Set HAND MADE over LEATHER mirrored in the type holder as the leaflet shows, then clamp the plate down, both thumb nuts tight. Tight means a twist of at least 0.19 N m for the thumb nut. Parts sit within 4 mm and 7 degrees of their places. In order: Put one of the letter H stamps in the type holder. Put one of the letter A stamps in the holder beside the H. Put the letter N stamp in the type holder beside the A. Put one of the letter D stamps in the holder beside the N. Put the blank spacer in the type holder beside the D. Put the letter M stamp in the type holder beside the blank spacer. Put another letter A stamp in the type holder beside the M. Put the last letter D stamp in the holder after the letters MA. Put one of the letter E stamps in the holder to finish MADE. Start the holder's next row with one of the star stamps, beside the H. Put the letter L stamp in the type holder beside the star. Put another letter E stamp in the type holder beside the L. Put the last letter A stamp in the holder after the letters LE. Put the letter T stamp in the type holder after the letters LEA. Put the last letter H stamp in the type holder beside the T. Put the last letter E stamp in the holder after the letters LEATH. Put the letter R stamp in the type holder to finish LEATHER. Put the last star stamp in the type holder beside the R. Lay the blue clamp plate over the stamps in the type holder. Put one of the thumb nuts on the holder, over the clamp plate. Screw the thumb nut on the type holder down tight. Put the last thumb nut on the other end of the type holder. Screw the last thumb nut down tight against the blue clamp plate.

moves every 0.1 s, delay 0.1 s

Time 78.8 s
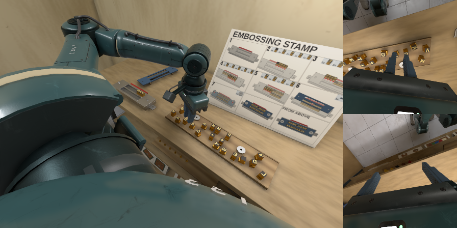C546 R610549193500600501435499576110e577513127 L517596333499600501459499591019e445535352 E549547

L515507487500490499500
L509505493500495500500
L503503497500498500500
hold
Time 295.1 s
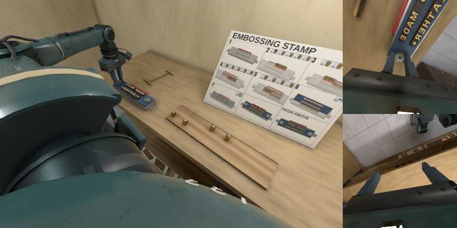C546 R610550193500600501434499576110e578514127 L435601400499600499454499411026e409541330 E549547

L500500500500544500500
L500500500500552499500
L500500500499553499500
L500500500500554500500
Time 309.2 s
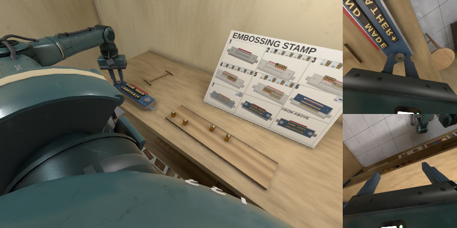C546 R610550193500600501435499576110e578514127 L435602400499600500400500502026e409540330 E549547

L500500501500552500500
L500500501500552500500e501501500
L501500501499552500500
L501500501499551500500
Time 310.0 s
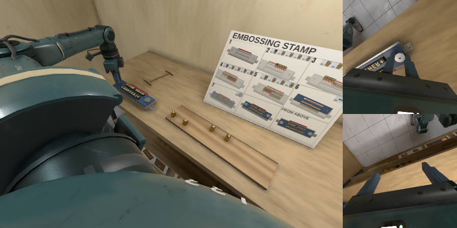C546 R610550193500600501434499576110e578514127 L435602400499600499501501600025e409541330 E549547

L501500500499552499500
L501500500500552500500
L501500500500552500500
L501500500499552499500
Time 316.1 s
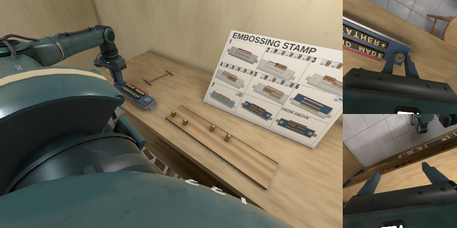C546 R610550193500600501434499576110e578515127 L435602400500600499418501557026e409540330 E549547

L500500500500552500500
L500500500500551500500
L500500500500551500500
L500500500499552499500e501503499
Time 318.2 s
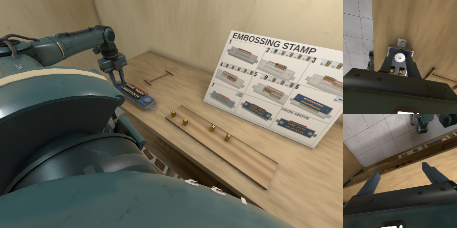C546 R610550193500600501434499576110e578514127 L435602400500600499560501580034e409540330 E549547

L500500500500448500500e501503499
L500500500500448500500
L501500500500449500500
L500500500500449501500
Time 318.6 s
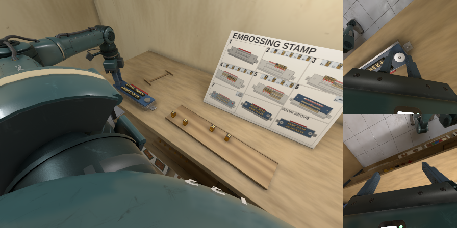C546 R610550193500600501434499576110e578514127 L435602400500600499486501599034e409541330 E549547

L500500500500448501500
L500500500501448500500
L500500500501448500500
L500500500500448500500e501503499
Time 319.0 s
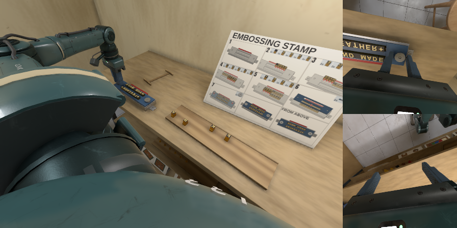C546 R610550193500600501435499576110e578514127 L435602400500600499421500561034e409540330 E549547

L500500500500448500500
L500500500500448500500
L500500500500448501500
L500500500500449501500
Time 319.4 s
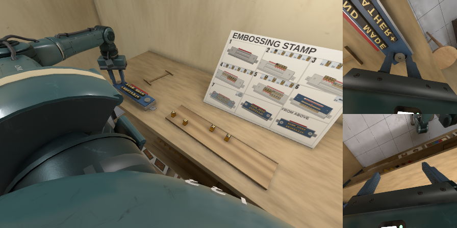C546 R610550193500600501434499576110e578514127 L435602400500600499401500488034e409541330 E549547

L500500500501449500500
L500500500501448500500e500502499
L500500500500448500500
L500500501500448500500
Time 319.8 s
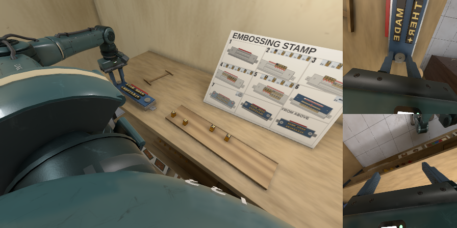C546 R610550193500600501434499576110e578514127 L435602400500600500438499422034e409540330 E549547

L500500500500448501500
L500500500501448501500
L500500500501449500500e500502499
L500500500500452500500
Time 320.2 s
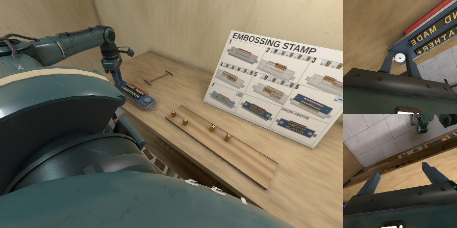C546 R610550193500600501434499576110e578514127 L435602400499600499511499401034e409540330 E549547

L500500500500470500500
L500500500500489500500
hold
L500500500500500500466
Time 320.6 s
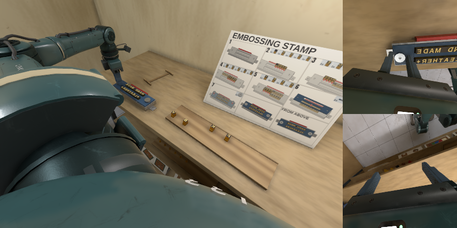C546 R610550193500600501434499576110e578514127 L435602400500600499554499416034e409540330 E549547

hold
hold
hold
hold
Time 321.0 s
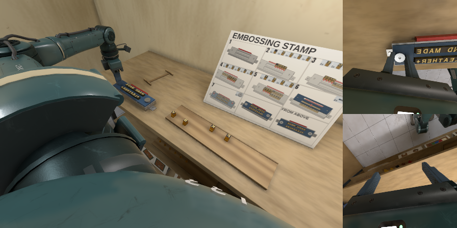C546 R610550193500600501434499576110e578514127 L435602400500600499554499416026e409540330 E549547

hold
L500500500500522500500
L500500500500544500500
L500500500500552500500
L500500500500552500500e500503498
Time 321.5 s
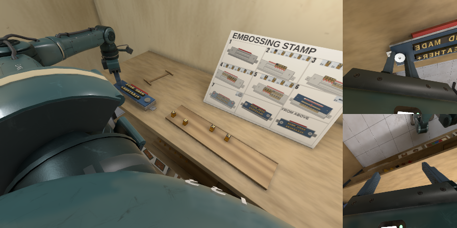C546 R610550193500600501434499576110e578514127 L435602400499600499525499403026e409540330 E549547

L500500500500552500500
L500500500499552499500
L500500501499553499500
L500500501500553500500
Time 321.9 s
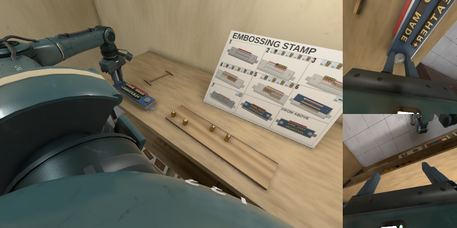C546 R610550193500600501435499576110e578514127 L435603400500600500450499414026e409541330 E549547

L500500501500552500500
L500500501500552500500
L500500501500552500500e501502500
L500500501500552500500
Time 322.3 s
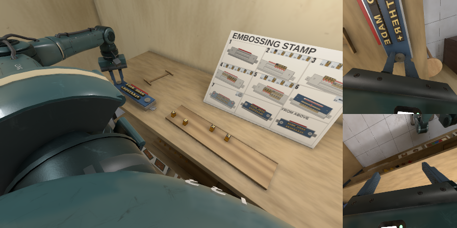C546 R610550193500600501434499576110e578514127 L435603400500600499403499475026e409540330 E549547

L500500501500552499500
L500500501500553499500
L500500501500553500500
L501500501500552500500e502503501
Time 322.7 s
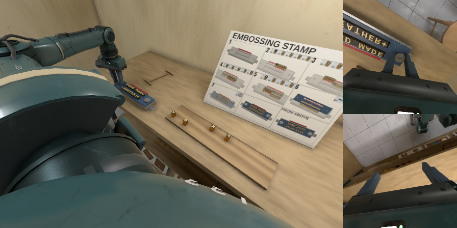C546 R610550193500600501435499576110e578514127 L435603400500600499414500551026e409540330 E549547

L501500501499552500500
L501500501499552499500
L501500500500553499500
L501500500500553499500
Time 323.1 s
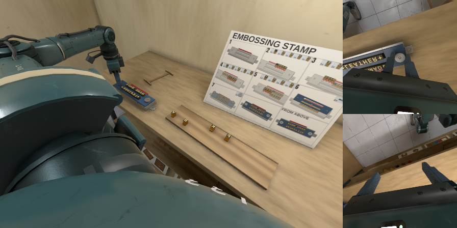C546 R610550193500600501435499576110e578514127 L435603400499600499474501597026e409541330 E549547

L501500500500552500500
L501500500499552500500
L501500500499552499500e502502501
L501500500499552499500
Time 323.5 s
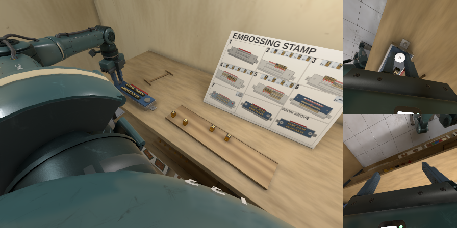C546 R610550193500600501434499576110e578514127 L435603400499600499551501586026e409540330 E549547

L500500500500550500500
L500500500500545500510
L500500500500527500509
L500500500500509500500
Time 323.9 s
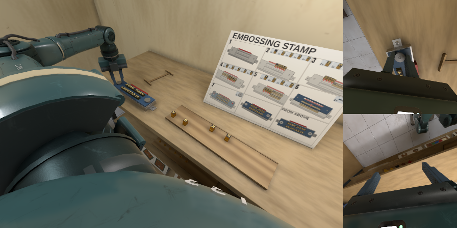C546 R610550193500600501435499576110e578514127 L435603400499600499595501530031e409540330 E549547

hold
L500500500500500500500
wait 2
L500500500500477500500
L500500500500454500500e501503499
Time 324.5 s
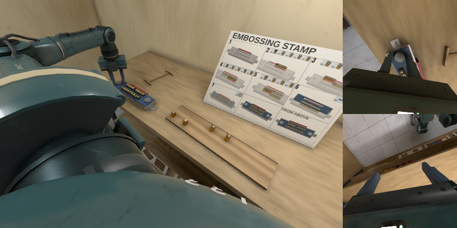C546 R610550193500600501434499576110e578514127 L435603400499600499598501522034e409540330 E549547

L500500500500445500500
L500500500500445500500
L499501500500445501500
L500500500501445501500
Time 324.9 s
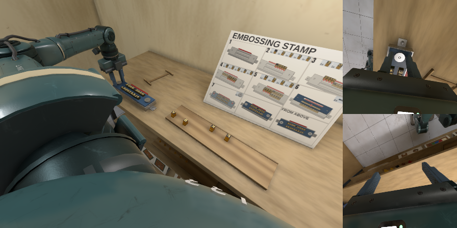C546 R610550193500600501435499576110e578514127 L435603400500600499556501583035e409541330 E549547

L500500500501445500500
L500500500500445500500
L500500500500444500500e501502500
L501500500500445501500
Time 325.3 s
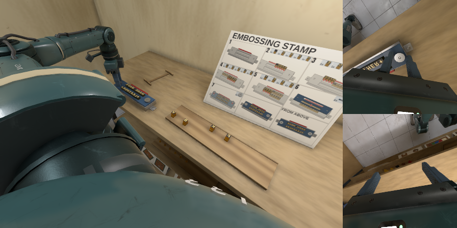C546 R610550193500600501434499576110e578514127 L435603400500600499477501597035e409540330 E549547

L500500500500445500500
L500500500501445500500
L500500500501445501500
L500500500500445500500e501502500
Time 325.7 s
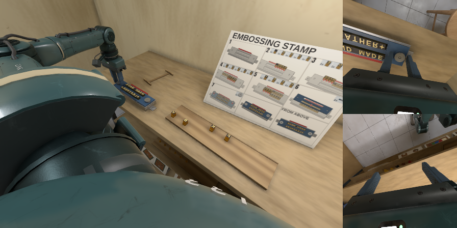C546 R610550193500600501434499576110e578514127 L435603400500600500413500549035e409540330 E549547

L500500500500445500500
L500500500500448500500
L500500500500468500500
L500500500500488500500
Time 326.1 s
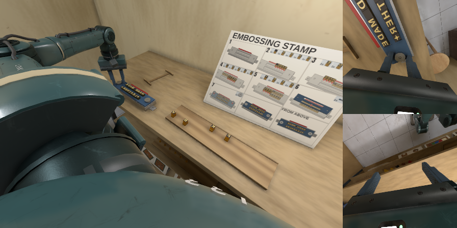C546 R610550193500600501434499576110e578514127 L435603400500600499404499471035e409540330 E549547

hold
L500500500500501500466
hold
hold
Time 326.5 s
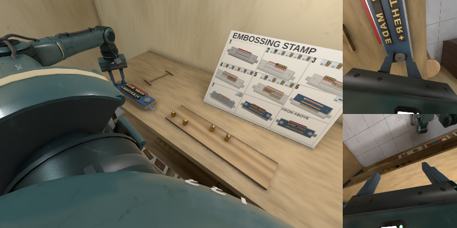C546 R610550193500600501434499576110e578514127 L435603400500600499408499461030e409540330 E549547

hold
hold
hold
L500500500500512500500
L500500500500525500500
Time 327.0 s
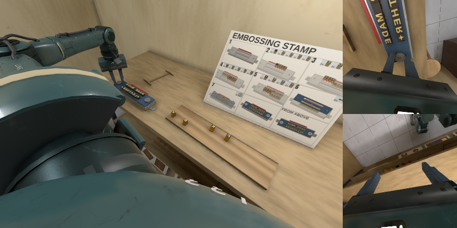C546 R610550193500600501434499576110e578514127 L435603400500600499408499462025e409540330 E549547

L500500500500530500500
L500500500500530500500e500503498
L500500500500530500500
L500500500500530499500
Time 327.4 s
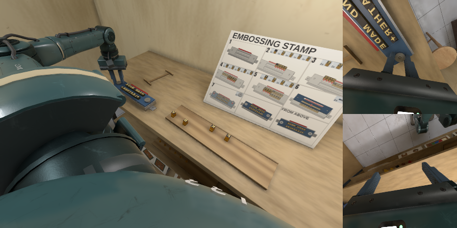C546 R610550193500600501435499576110e578514127 L435603400499600500400499502025e409540330 E549547

L500500500500530499500
L500500500499530500500
L500500500499530500500
L500500500500530500500
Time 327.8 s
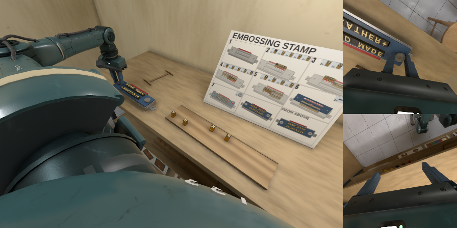C546 R610550193500600501435499576110e578514127 L435603400500600499411500545025e409540330 E549547

L500500500500531499500
L500500500500531499500
L500500500500530500500
L500500500499530500500e502503500
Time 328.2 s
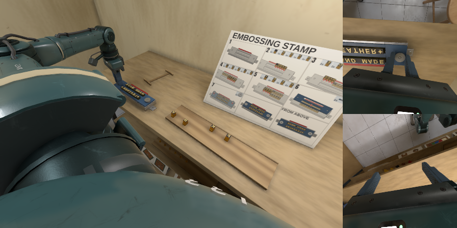C546 R610550193500600501434499576110e578514127 L435603400500600500441500580025e409540330 E549547

L500500500499530500500
L500500500500530500500
L500500500500531500500
L500500500500530500500
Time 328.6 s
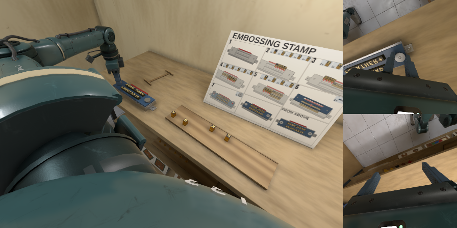C546 R610550193500600501435499576110e578514127 L435603400500600499481501598025e409541330 E549547

L500500500500500500500
hold
hold
hold
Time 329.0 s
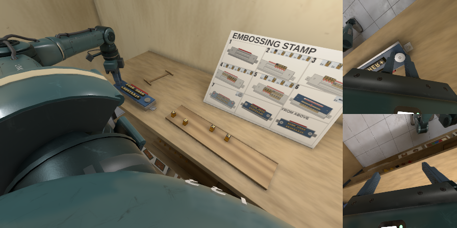C546 R610550193500600501434499576110e578514127 L435603400500600499493501600026e409540330 E549547

hold
L500500500500500500510
L500500500500500500509
hold
hold
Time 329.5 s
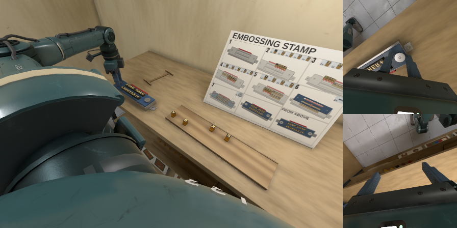C546 R610550193500600501434499576110e578514127 L435603400500600499492501600034e409540330 E549547

hold
L500495500
L500488500
L500481498
L501476494500500500516
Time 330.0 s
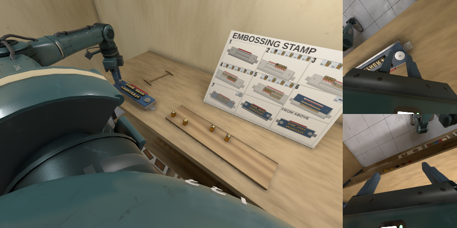C546 R610550193500600501434499576110e578514127 L435599400500600499492501600034e409540330 E549547

L504471488
L506467481
L506466476e491506488
L506467475
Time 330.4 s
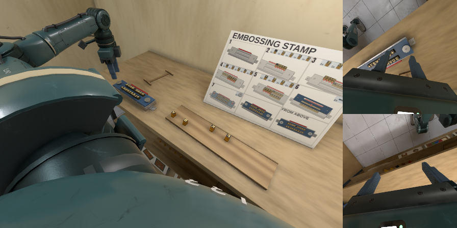C546 R610550193500600501435499576110e578514127 L437586394500600500492500600050e406540327 E549547

L505473479
L504482486
L502490493
hold
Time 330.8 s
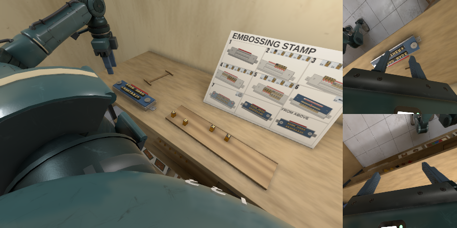C546 R610550193500600501434499576110e578514127 L439576386500600500492500600050e403542323 E549547

hold
hold
hold
hold
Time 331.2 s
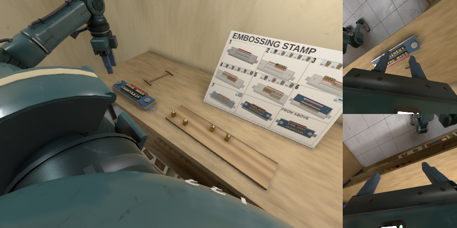C546 R610550193500600501434499576110e578514127 L439575386500600500492500600050e403542323 E549547

hold
hold
hold
hold
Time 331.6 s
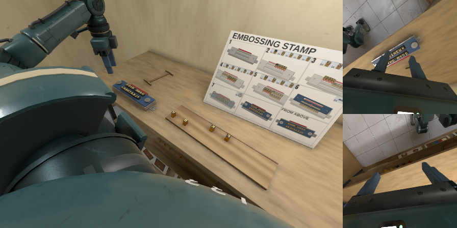C546 R610550193500600501434499576110e578514127 L439575386500600499492501600050e403542323 E549547

done
